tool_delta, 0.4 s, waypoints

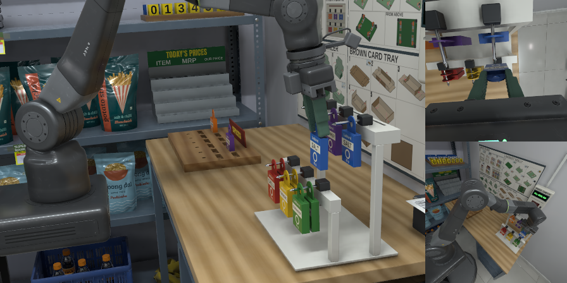R 185 244 945, 17 99 4, 20 1 -98, 31. Base. Camera 504, -1 27 96, 100 6 0

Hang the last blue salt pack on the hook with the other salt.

R505503501499501500469 B500500500
